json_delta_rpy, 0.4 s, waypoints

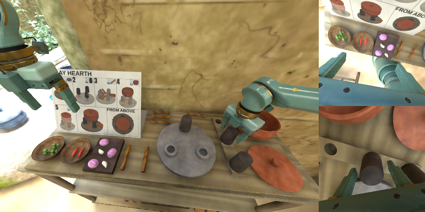R 495 -271 884, 1 0 -100, -87 -50 -1, 68. L 406 323 1071, 0 0 -100, 0 -100 0, 110. Base. Head 5 41. Camera 193 7 1282, 75 6 -66, 8 -100 0

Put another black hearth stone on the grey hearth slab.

{"right": {"position": {"x": -0.8, "y": -0.1, "z": -6.9}, "rotation": {"roll": 0.1, "pitch": -0.1, "yaw": 0.0}}, "left": {"position": {"x": -0.3, "y": 0.2, "z": 0.1}}}
